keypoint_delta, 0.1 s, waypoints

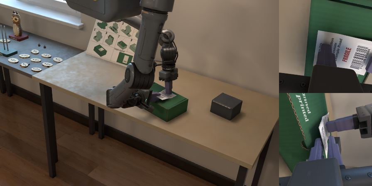R 128 876 1501, 69 26 67, 19 -96 18, 14. L 195 884 1567, 9 99 -9, -72 0 -69, 0. Base. Camera 973, 2 50 87, 100 -5 0

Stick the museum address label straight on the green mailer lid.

R481501470500498503499498502 L500505499501500500500500500 B500500500
